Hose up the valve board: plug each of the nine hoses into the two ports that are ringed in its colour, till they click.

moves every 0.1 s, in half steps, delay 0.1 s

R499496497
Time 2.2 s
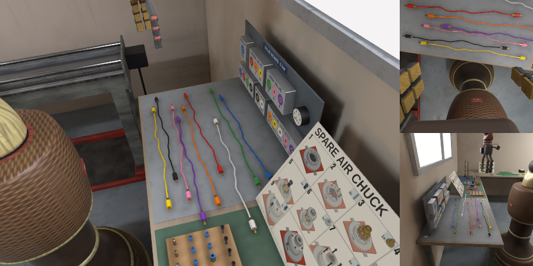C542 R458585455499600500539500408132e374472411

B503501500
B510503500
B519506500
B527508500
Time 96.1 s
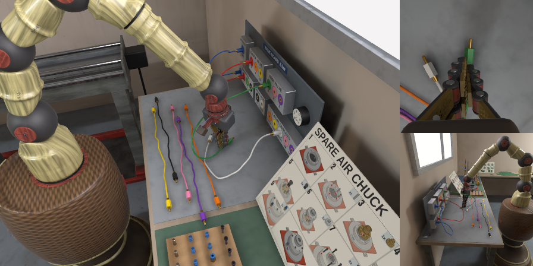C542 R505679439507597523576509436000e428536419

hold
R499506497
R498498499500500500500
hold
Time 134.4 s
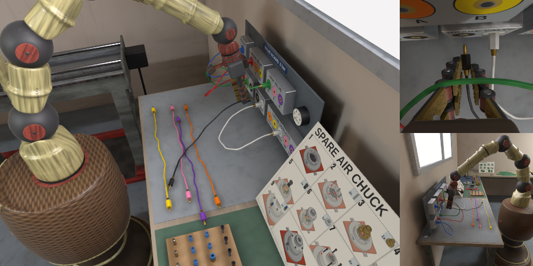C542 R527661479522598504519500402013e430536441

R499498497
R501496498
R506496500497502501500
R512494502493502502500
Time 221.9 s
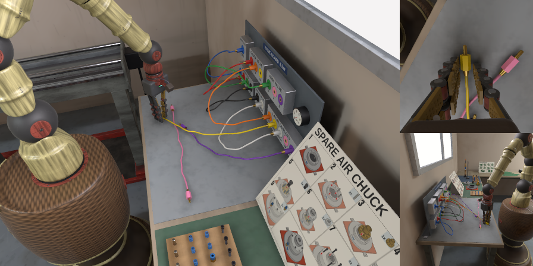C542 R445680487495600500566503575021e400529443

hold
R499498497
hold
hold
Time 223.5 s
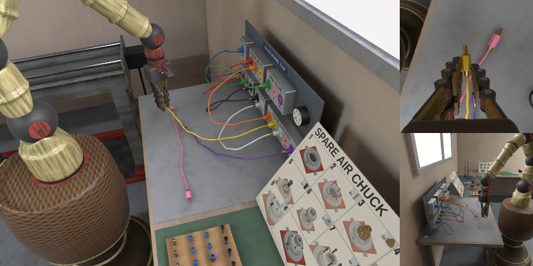C542 R451664485495600502579503561014e394523435

R534446487500538500500
R534448487500538500500
R535450485500538500500
R537450486500538500500
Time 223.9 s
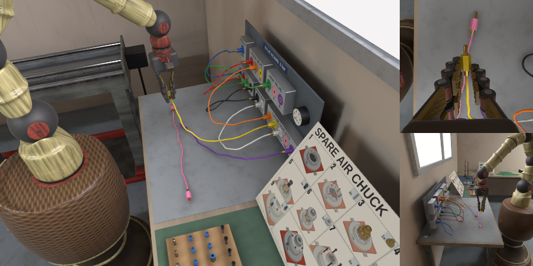C542 R459653483496600503593503536014e393520432

R539452486500538500500
R539452486501538498500
R541452487501538498500
R541454487501538498500
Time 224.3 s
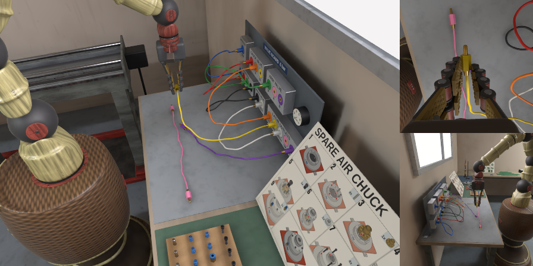C542 R467643481497600505600502507014e393519430

R543456488500538500500
R543458486500538500500
R545458486501538498500
R547460487501538498500
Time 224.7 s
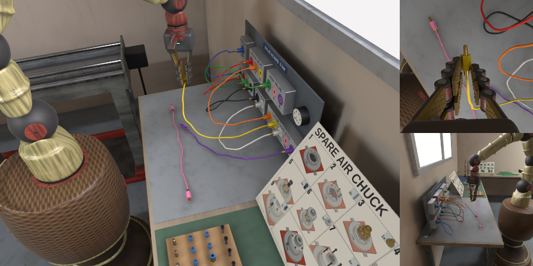C542 R477633478499600505598502479014e395518429

R547462487501538498500
R550464486501538498500
R553468487501538498500
R555470490501538498500
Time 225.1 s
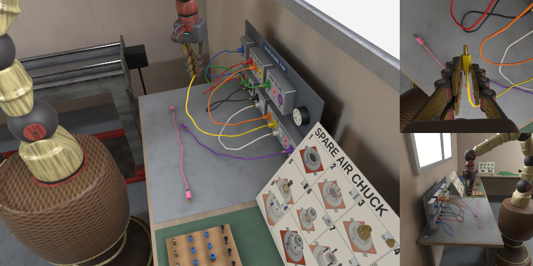C542 R488626476501600506587502451014e398518429

R555476490500538500500
R556482490501538498500
R558488491501538498500
R558494491501538498500
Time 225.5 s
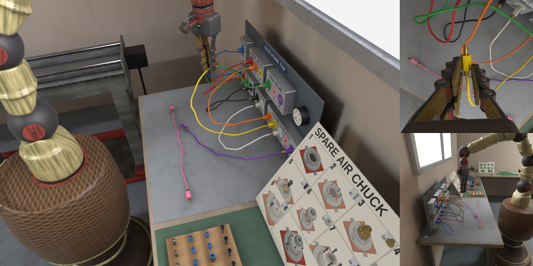C542 R500621475503600505570501428014e406520431

R560500494499538497500
R559508495499538497500
R556516499501538498500
R553524500501536498500
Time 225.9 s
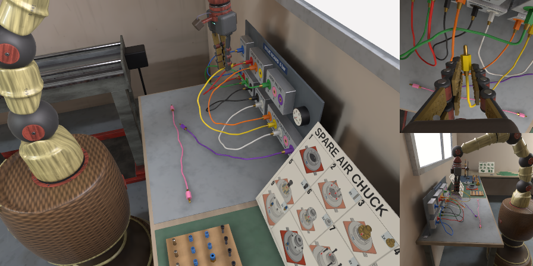C542 R514622474505600503546500411014e416524434

R553532500501532498500
R550538503501528498500
R537534503501518498500
R523522502
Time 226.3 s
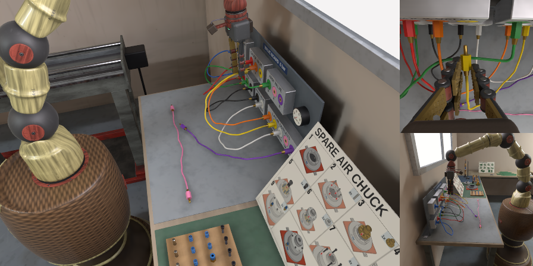C542 R525629475506600502523500403014e427531437

R509508499
R501498498501500498500
hold
hold
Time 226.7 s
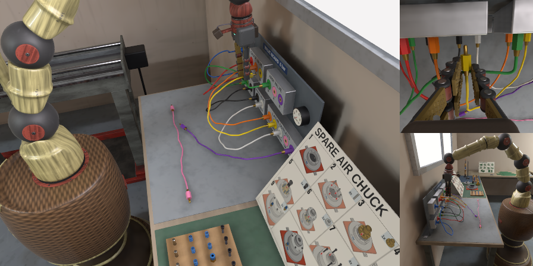C542 R529633475507600502520500402014e429533438

hold
hold
hold
R506496500496500499500
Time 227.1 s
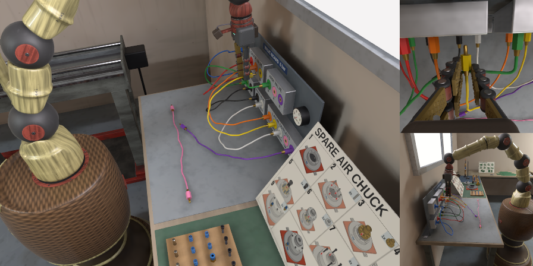C542 R529633475507600502520500402014e429533438

R514496503492498499500
R514498503490498499500
R510498501490500499500
R508494501
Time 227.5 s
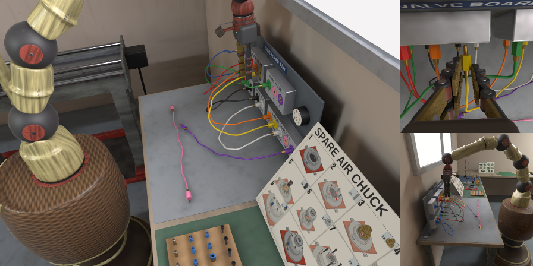C542 R531633476507600497521495402014e432535440

R509496499
R513496500501500498500
R515496501
R518494502504500495500
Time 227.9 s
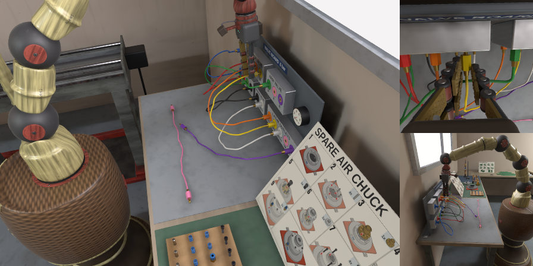C542 R533632477508600494521493402014e434537442

R525492502506500494500
R523490500508498494500
R527490501511498493500
R529490502513500492500
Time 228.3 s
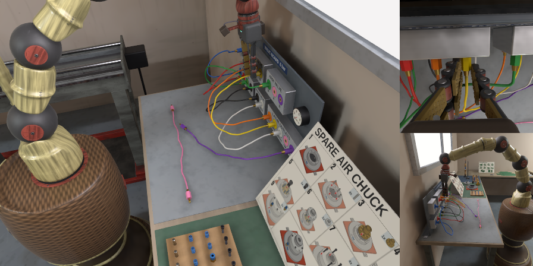C542 R535632477507600498521496402014e436538441

R529490502513500492500
R525490501513500494500
R523490500513502494500
R515492499508502494500
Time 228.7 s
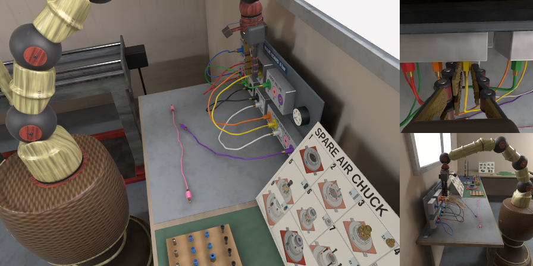C542 R536632477506600505522503402013e437539439

R505496498503502497500
R499498497501502498500
R495500496
hold
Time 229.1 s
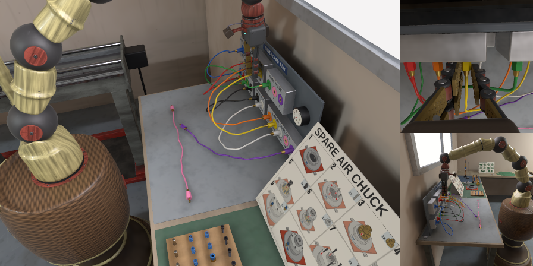C542 R536632477505600507521506403013e436537438

R497498497
R499498497
hold
hold
R497496497500500500500
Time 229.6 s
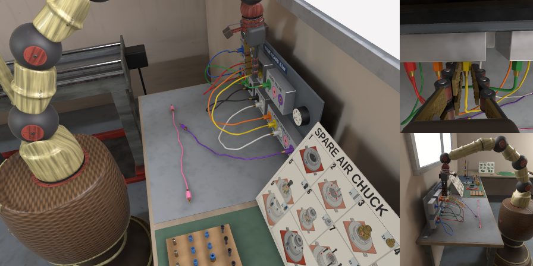C542 R536632477505600508521506402013e436537438

hold
hold
hold
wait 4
R497496497500500500513
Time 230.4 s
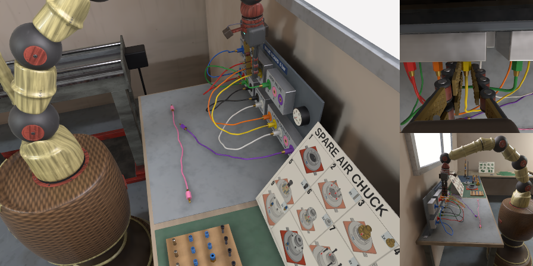C542 R536632477505600508521506402013e435537438

hold
hold
hold
hold
hold
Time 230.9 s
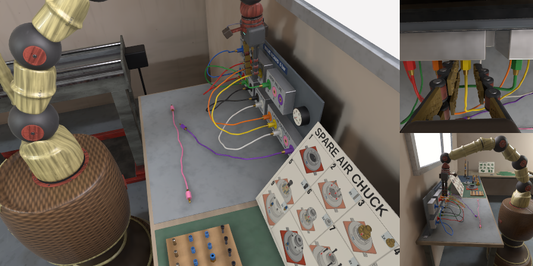C542 R536632477505600508521506402027e435537438

R500496500
R499484497
R493472495
R477460498502496501500
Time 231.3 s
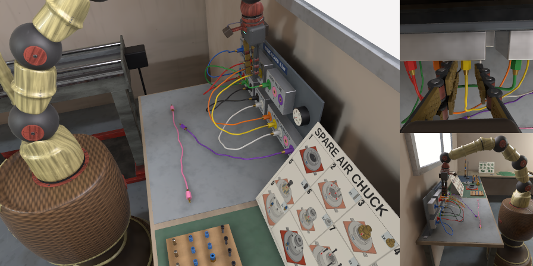C542 R536631477505600508521506402027e435537438

R458458504500490500500
R439464510500480500500
R427474514500470500500
R424482517500466500500
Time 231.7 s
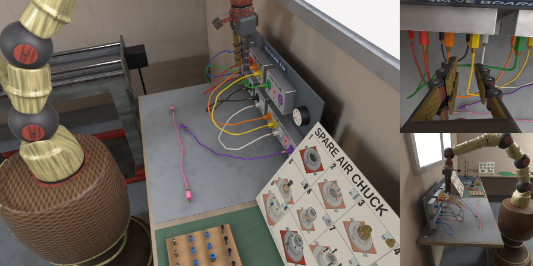C542 R526623478505600509532507405027e428531436

R424488517497464501500
R424492517497462501500
R424494517500462500500
R422498517500464500500
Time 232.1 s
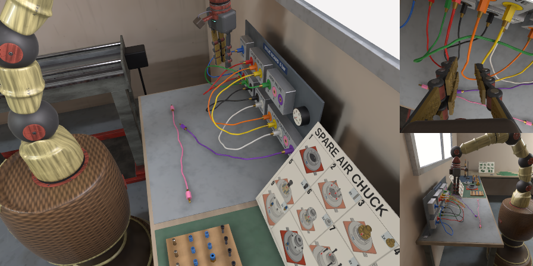C542 R507622483503600509560505420027e413523435

R422502517499464502500
R424508516499464502500
R426514516499464502500
R426516516500464500500
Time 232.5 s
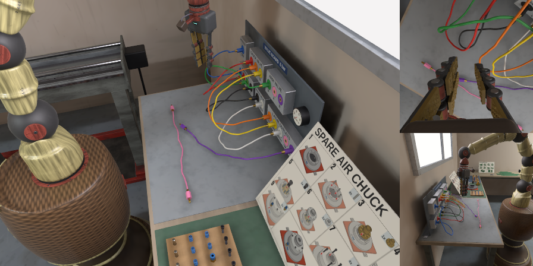C542 R491624487500600508579505439027e403520433

R428518519500464500500
R428526517500464500500
R433532516500464500500
R437538516500462500500
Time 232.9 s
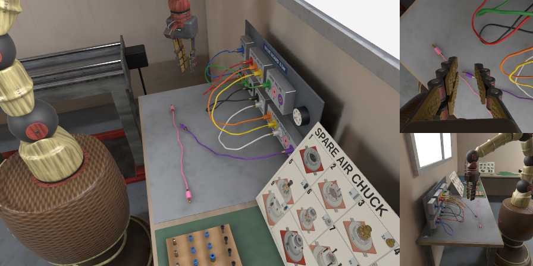C542 R477629490499600508591504459027e397519432

R440542515500464500500
R444550514500464500500
R450556514500464500500
R460560511500464500500
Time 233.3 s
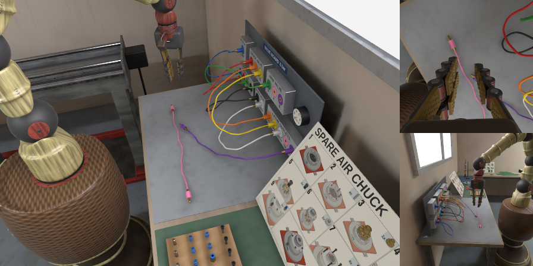C542 R463641494497600507599503489027e393519434

R465566509502464501500
R471574509502466501500
R478582507500472500500
R487582506500482500500
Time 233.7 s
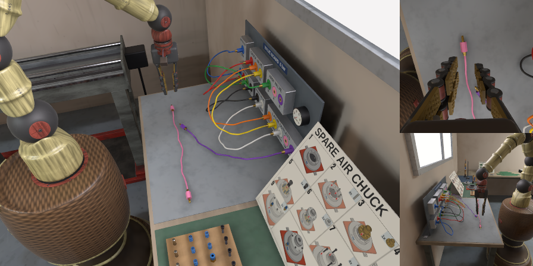C542 R458656496496600506599504512027e396522437

R492578504
R497556501
R498532499
R498510499
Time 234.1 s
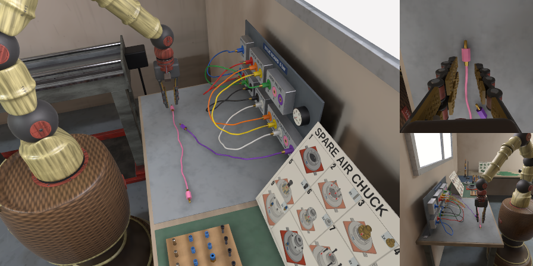C542 R456671497495600506598504517027e403528444

hold
hold
hold
R499508497503500499495
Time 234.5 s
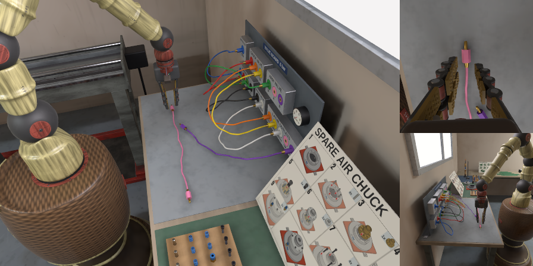C542 R456672497495600506598504517027e403528444

R497520497
R496530499
R497532501
R497526501
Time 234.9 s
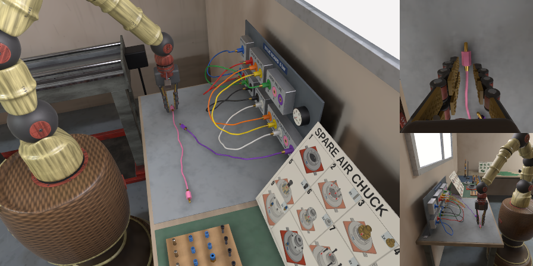C542 R456677498495600507598503517022e405530446

R498514499
hold
hold
R499500497500500500478
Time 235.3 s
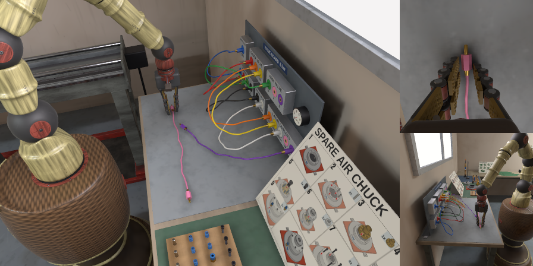C542 R456680498496600507598503517022e407532448

hold
hold
hold
hold
hold
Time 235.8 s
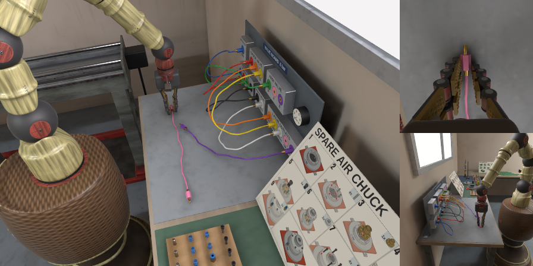C542 R455680498495600506598504517015e407532448

hold
hold
hold
hold
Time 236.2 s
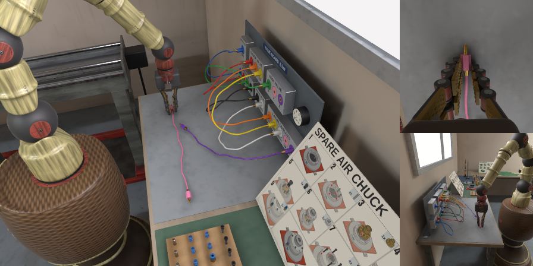C542 R455680498495600506598504517014e407532448

hold
hold
R501484496
R504466495501502498500
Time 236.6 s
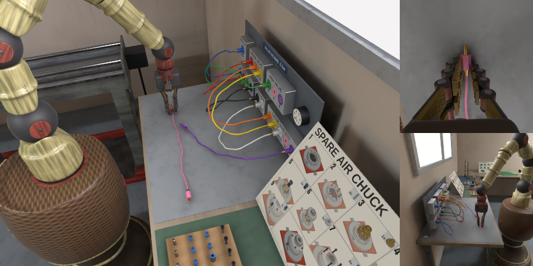C542 R456680498495600506598504517014e407532448

R510438489500508500500
R517418481500514500500
R528406474500522500500
R537402467500530500500
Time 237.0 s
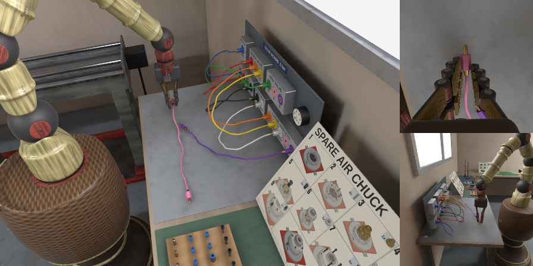C542 R458669496496600507599503512014e402527442

R544404465500534500500
R549404462500534500500
R552406461498534499500
R553408459498534499500
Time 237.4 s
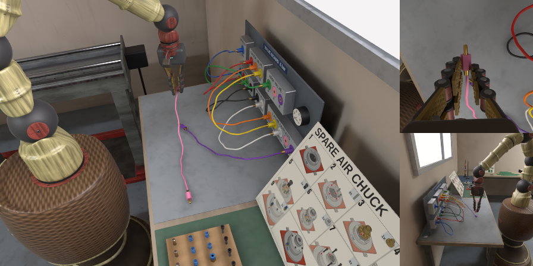C542 R469646488499600509599503485014e396520432

R553412457498534499500
R558416457500536500500
R563422454500538500500
R566432451499538497500
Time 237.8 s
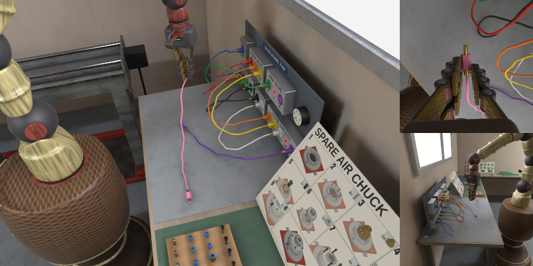C542 R480630481501600508593503463014e395518429

R567446449499538497500
R565460449498538499500
R567474449498538499500
R569486450499538497500
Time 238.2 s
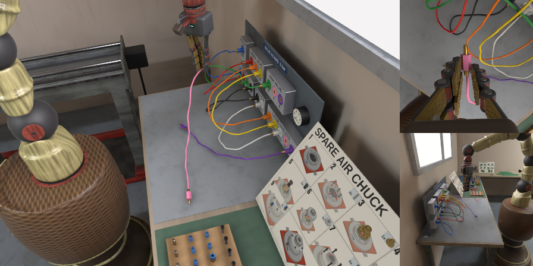C542 R494618471503600507578502438014e399518427

R569498448499538497500
R572504447499538497500
R572510447499538497500
R574514448501538498500
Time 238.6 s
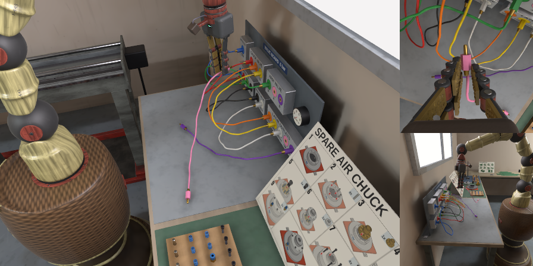C542 R512618459506600505554501416014e412522427

R574520448501538498500
R573526450499536497500
R564538457499530497500
R553546466499524497500
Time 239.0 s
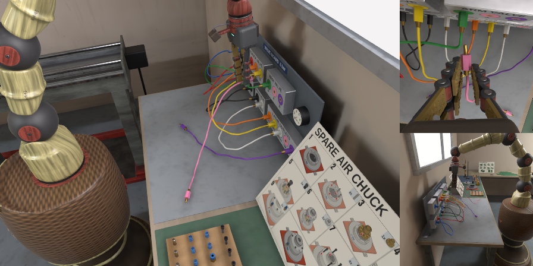C542 R527622450507600503532501405014e422526426

R530544481499514497500
R511532493
R500514500
hold
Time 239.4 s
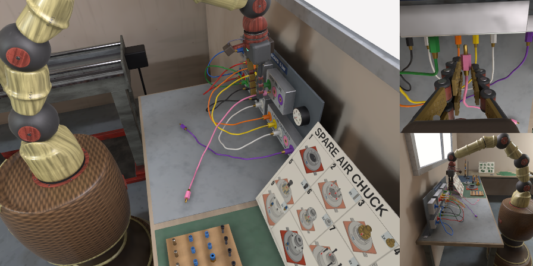C542 R535632445508600502521500402014e430531426

hold
R497498501
hold
hold
R496496501
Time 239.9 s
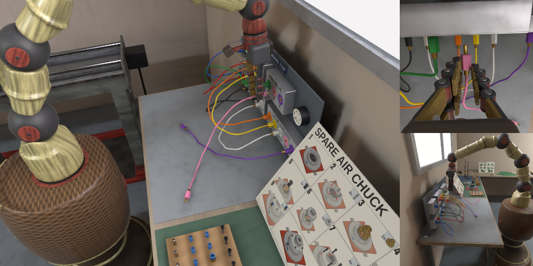C542 R535633445508600502521500402014e430531426

hold
hold
R497498501
hold
hold
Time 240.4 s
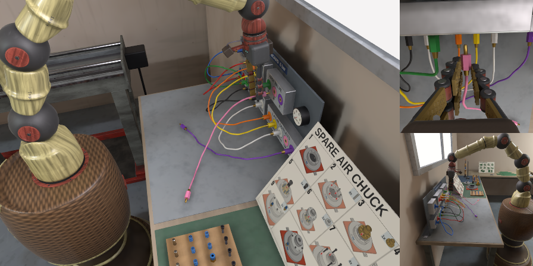C542 R535633445508600502521500402014e430531426

hold
R504494499496500499500
R512494502492502497500
R513494505490502499500
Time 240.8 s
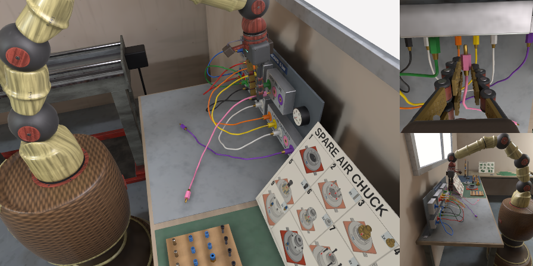C542 R535632445509600500521498402014e430532426

R511496504490500499500
R510496501
R508496501
R511494500501500498500
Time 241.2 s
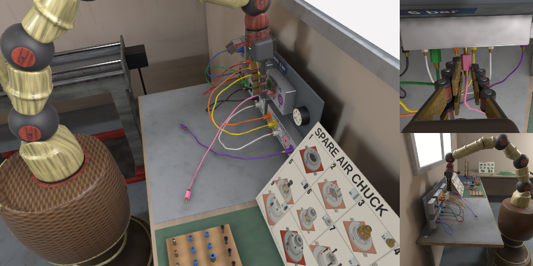C542 R539632446509599495520493402014e433534429

R515494501
R518492502501500496500
R524492504505500493500
R525490502509500493500
